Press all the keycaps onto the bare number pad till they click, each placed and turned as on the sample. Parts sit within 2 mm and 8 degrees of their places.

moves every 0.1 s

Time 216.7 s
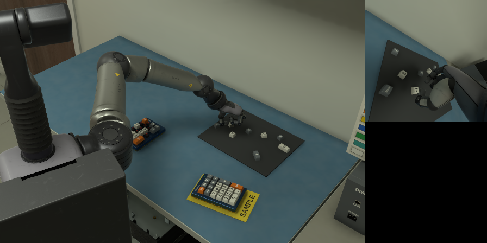C538 R547736540505600500599495512009t514524590i515555592m506537562r491534555e455663511

R571499488500477502500
R571500488500477502500
R571503488500476502500
R570507488500477502500
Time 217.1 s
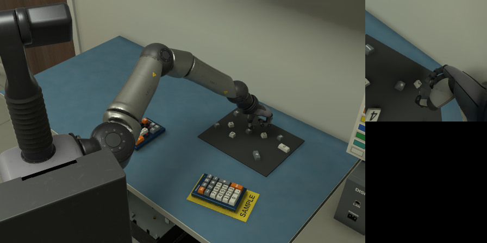C538 R569736537502600500593498536009t514524590i515555592m506537562r491534555e485652505

R562510489500480502500
R551512491500483502500
R535511494500488501500
R522509496501492500500
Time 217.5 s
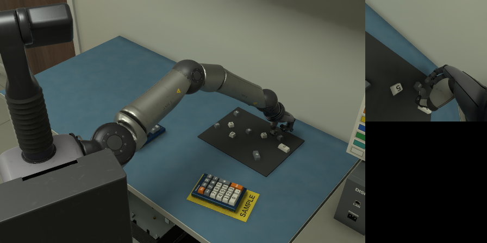C538 R585740534500600499585501552009t514524590i515555592m506537562r491534555e505659495

R511506498
R505504499
hold
hold
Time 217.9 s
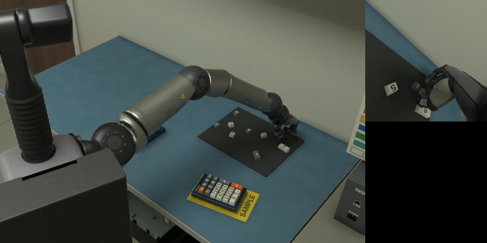C538 R587741534500600500584500554009t514524590i515555592m506537562r491534555e508662492

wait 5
R498499500
hold
hold
R496504502
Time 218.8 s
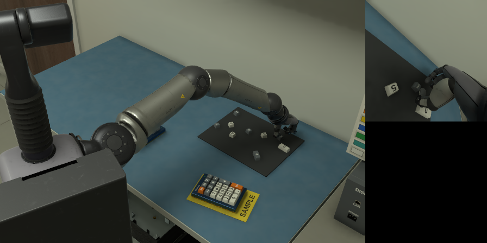C538 R587741534500600500584500554009t514524590i515555592m506537562r491534555e508662492

R495509504
R495512504
R497511502
R498507501
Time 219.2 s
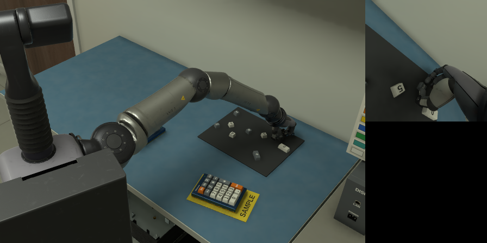C538 R586745535500600500584500554009t514524590i515555592m506537562r491534555e508664493

R499503500500500500500
hold
Rt500502500i500496500
Rt500503500i500495500
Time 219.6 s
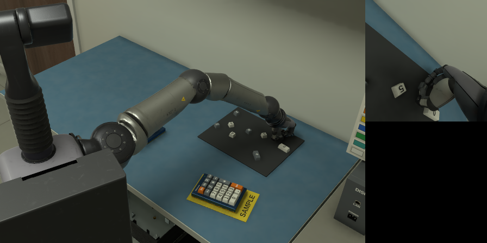C538 R586746536500600500584500554007t514525590i515553592m506537562r491534555e509665493

Rt500503500i501495500
Rt500503500i501495500
Rt500500499i500498499
Ri500498498m500500498r500500498
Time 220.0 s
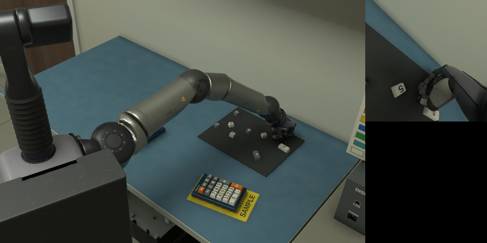C538 R586746536500600500584500554005t514526591i515550592m506537562r491534555e509665493

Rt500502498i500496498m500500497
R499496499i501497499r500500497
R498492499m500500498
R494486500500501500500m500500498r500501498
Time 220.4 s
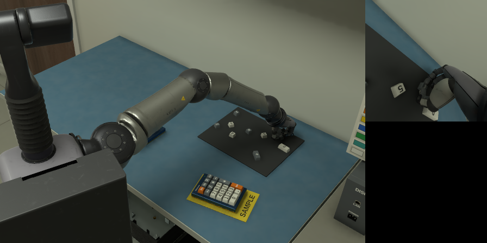C538 R586745535500600500584500554005t514526590i516550592m506537559r491534552e509664493

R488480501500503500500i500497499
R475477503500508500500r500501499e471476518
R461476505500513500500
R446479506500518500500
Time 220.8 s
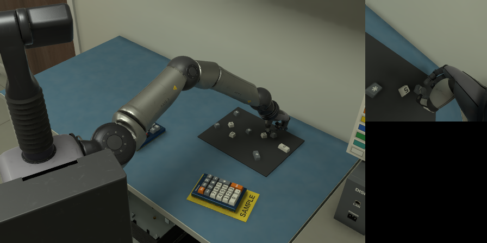C538 R578738537500600500588500547003t514527589i515548591m506537557r491535551e502657497

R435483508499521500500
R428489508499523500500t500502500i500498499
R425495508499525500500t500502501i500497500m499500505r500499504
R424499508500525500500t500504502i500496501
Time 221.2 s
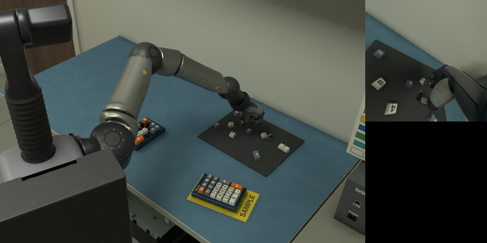C538 R557735539500600500597500524000t514529590i516546591m505537560r491534553e477653507

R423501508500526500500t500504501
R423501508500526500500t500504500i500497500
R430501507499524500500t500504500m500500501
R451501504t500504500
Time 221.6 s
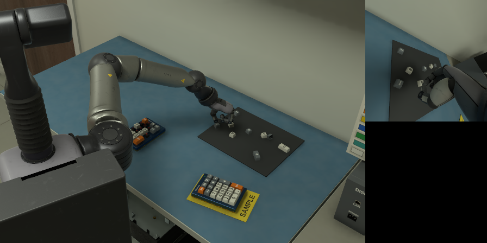C538 R534735542500600501600500498000t514533591i516544592m505536562r491534555e449663511

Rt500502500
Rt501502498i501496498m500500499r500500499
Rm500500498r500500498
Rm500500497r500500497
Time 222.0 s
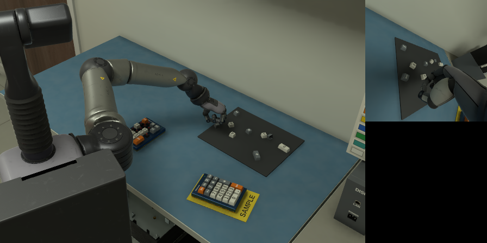C538 R530735542500600500600500493000t515534590i516542592m505536561r491534554e443667510

Rt500502499m500500497
Rr500501498
Rm500500498
R500499499
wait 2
R506499498498497500500t500501499i500499499
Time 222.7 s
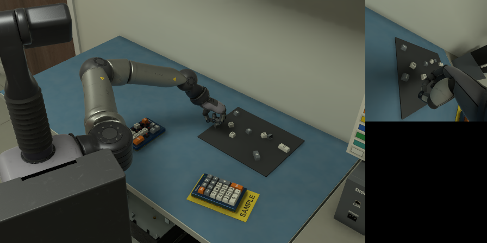C538 R530735542500600500600500493000t515533590i516542592m505536558r491535551e443667510

R514500497495494500500t500496500i499505500m500500502r500499501
R525501495491490500500t500491501i499512500m500499503r500499503
R533502494488486500500t500489501i498513500m500499503r500499504
R539503493486483499500m500500502
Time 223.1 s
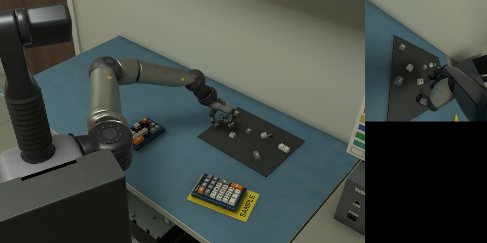C538 R538736541501600490600500504008t514525591i515554592m505536560r491534555e449667511

R542503492485482499500t500496500i499505500m500501502
R543503492485482498500
R542503492485482497500
R542503492485482496500
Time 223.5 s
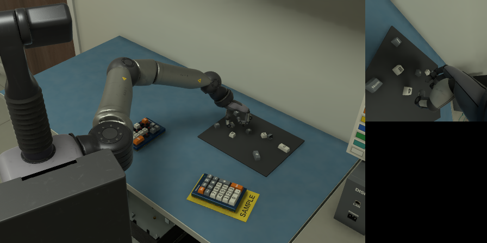C538 R551737538506596474597500523012t514522591i514557592m505537562r491534555e461668512

R542503492486481496500
R542503492486481495500
R541504492486481494500
R541503491486482493500
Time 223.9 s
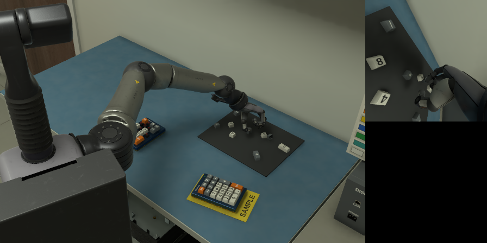C538 R565738536518591462590500543012t514522591i514557592m505537562r491534555e472670512

R540503491487482493500
R535503492489484493500
R529502493491487494500
R520501496494491495500
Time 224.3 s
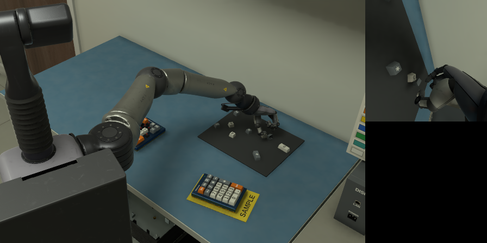C538 R576739533531584456582500557012t514522591i514557592m505537562r491534555e480674510

R513500497496494497500
hold
hold
hold
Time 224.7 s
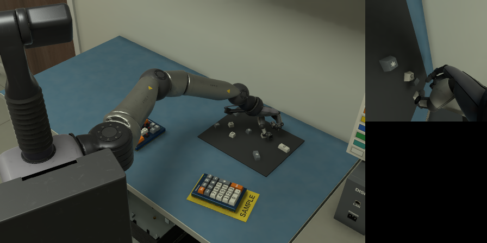C538 R579739533534582455580500560012t514522591i514557592m505537562r491534555e482675509

hold
R497504502500501500500
R495509504500502499500
R495514505
R496515503500502500500
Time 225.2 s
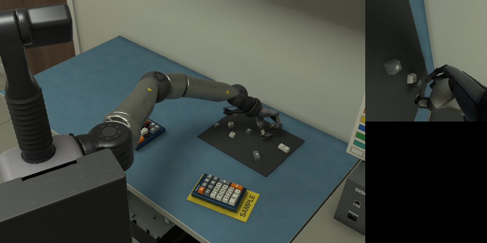C538 R578741534534582454581500559012t514522591i514557592m505537562r491534555e482678509

R498513501
R499509499
R499505499
hold
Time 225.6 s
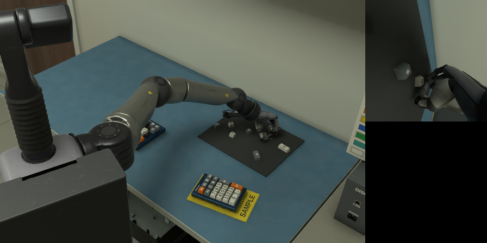C538 R578745534533582454581500558012t514522591i514557592m505537562r491534555e483681509

hold
Rt500505500i500496500
Ri500495500
Ri501495500
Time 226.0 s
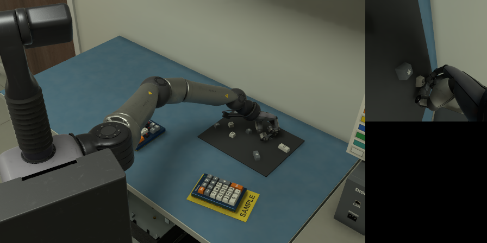C538 R578746534533582454581500558008t514525591i515554592m505537562r491534555e483681509

Ri501495500
Rt500498499i500499499
Rt500499499i500499499m500500498r500500498
Rt500501499i500498499
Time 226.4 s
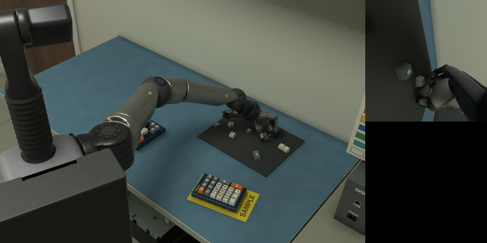C538 R578745534533582454581500558007t514525591i515552592m505537562r491534555e483681509

R499496499m500500497r500500498e498502500
R499492499r500501498
R498487499503500502500
R497484498507500505500t500502499i500498499m500500499
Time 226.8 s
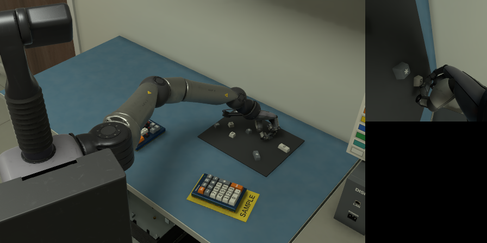C538 R577744535533583454581500558007t514525591i515552592m505537559r491534552e482680509

R497484496513500508500r500500499
R496488494517499511500
R494493493520499514500
R494496493521499515500
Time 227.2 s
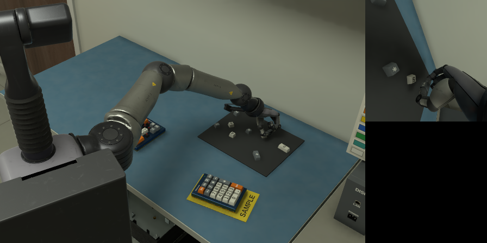C538 R576740534524592468581500559006t514525590i515552592m505537558r491534552e486666507

R493498493522500515500
R493499493522500515500
R493499493522500515500
R493500494521499516500
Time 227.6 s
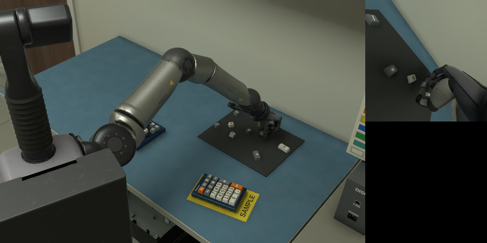C538 R574740532508599490581499559006t514525590i515552592m505537558r491534552e501650495

R493501495520499515500e546487445
R492502495518499514500e534495457
R492502496518499514500e521501473
R492501495519499514500e512504486
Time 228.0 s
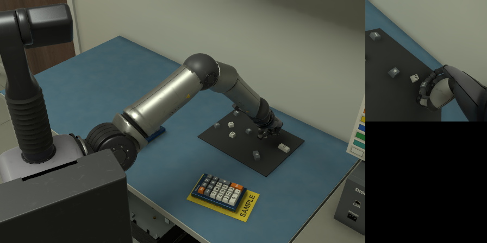C538 R572741531492599510581501559006t514525590i515552592m505537558r491534552e513646480

R493500495521499514500e508507493
R494499495522500514500e506510499
R495501495523500514500e506515502
R495505495522500515500e506521505
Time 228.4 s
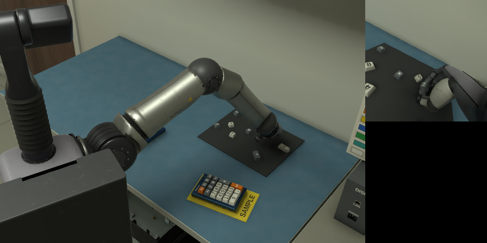C538 R569741530476592531580501560006t514525590i515552592m505537558r491534552e515648479

R495509495521500514500e507526505
R495511496517500512500e507527505
R496511497513500509500e505524504
R497509498e504518503
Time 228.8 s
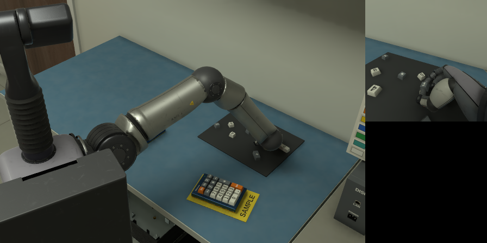C538 R568744530464580548580500560006t514525590i515552592m505537558r491534552e517656481

R498506499e502513503
R498503499502500501500e500507503
R499502499e499505503
R499500500
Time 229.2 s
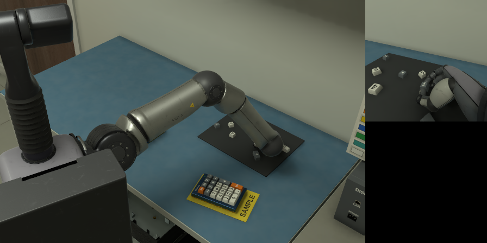C538 R568745529462577551580500560006t514525590i515552592m505537558r491534552e517659482

hold
hold
hold
Rt501501500
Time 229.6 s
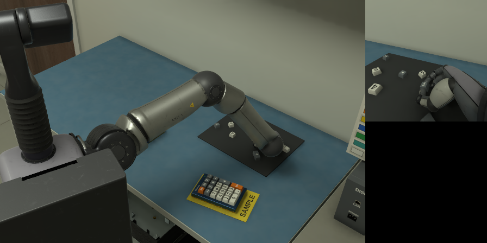C538 R568745529462577551580500560006t514525590i515552592m505537558r491534552e517659482

Ri500499500
Rt500499500i500501500
Rt499498500i500502500
Rt499496501i500504500
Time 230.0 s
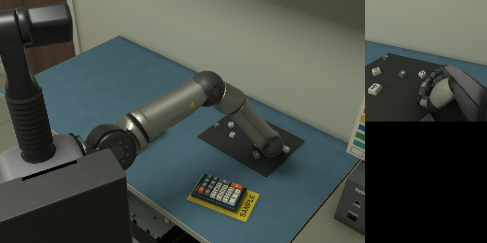C538 R568745529462577551580500560009t514524590i515553592m505537558r491534552e517659482

Rt499495500i499505500
Rt500495501i499507500m500500502r500500502
Rt500497500m500500503r500499503
Rt500498500m500500503
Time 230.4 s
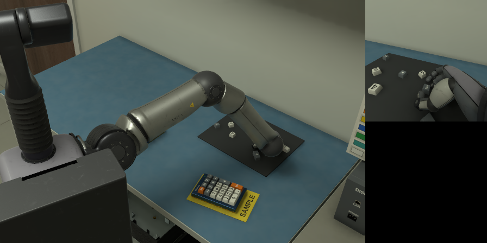C538 R568745529462577551580500560017t514519591i514560592m505537561r492534554e517659482

Rm500500502r500500502
hold
Rm500500501
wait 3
R499494500
R499488499t500504500i500496500
R499482499497500498500t501505500i501495500e489489510
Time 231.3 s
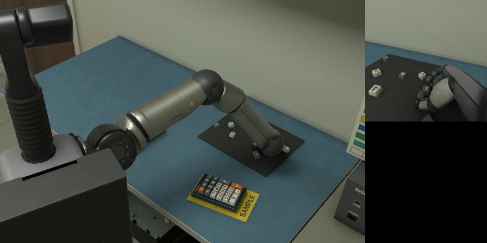C538 R568744529462577551580500560015t514520591i514559592m505536562r492534555e516658482

R500480498494500495500i501495500
R501483497489500492500i500497500
R502489496485500489500t500502500i500498500
R502494495482500487500
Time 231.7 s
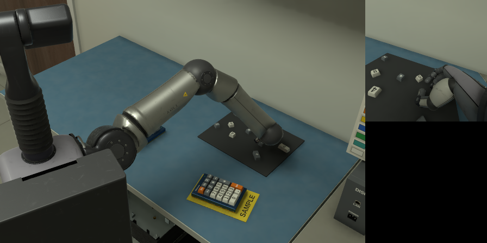C538 R569739528469586542580500560010t515524591i514555592m505536562r492534555e512653486

R502497494481500486500t500499499i501497499m500500499
R502497494480500486500t500500499i500499500m500500501
R503498494480500485500i500498499m500500499
R503498495480500485500t500501500i500501500m500500501
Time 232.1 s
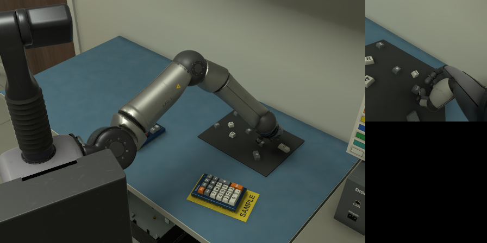C538 R570739526483596523580500560008t515524590i515553591m505536562r492534555e506649490

R503498495480500486500i500501500
R502498496482500487500
R502499496485500489500
R501499497490500492500
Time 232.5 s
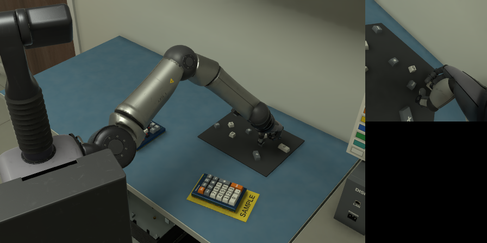C538 R572739524497600504580500560008t515524590i515554591m505536563r492534555e500648494

R500499498493500495500
R500500498
hold
hold
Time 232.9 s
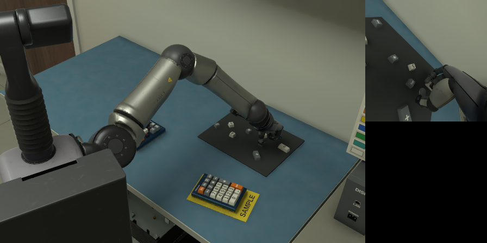C538 R572739523500600500580500560008t515524590i515554591m505536563r492534555e498648495

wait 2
R497499502500497500500
R496500504500494500500
R495501507500492500500
R495502508500492500500
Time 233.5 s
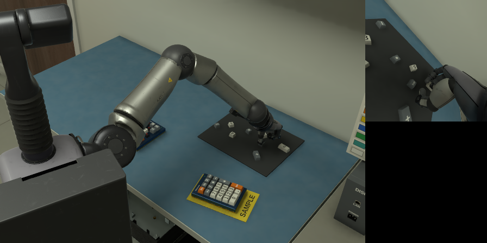C538 R571739525500600500577500564008t515524590i515554591m505536563r492534555e499648495

R495504506500493500500
R496504504
R498504502501497500500
hold
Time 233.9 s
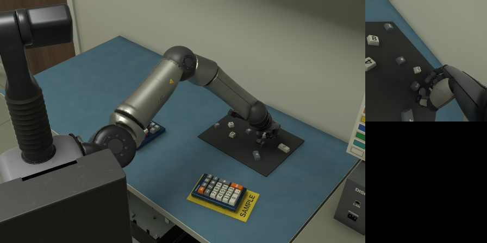C538 R570741526500600500573500568008t515524590i515554591m505536563r492534555e500649495

R499501501
hold
hold
hold
R496504501
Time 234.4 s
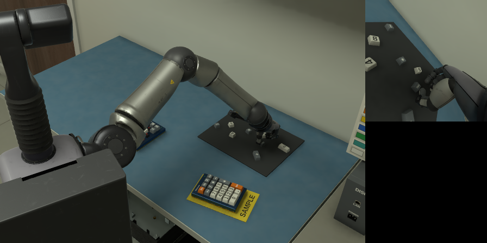C538 R570741527500600501573500569008t515524590i515554591m505536563r492534555e500649495

R494510503
R494513504499500500500
R496512503
R498508501
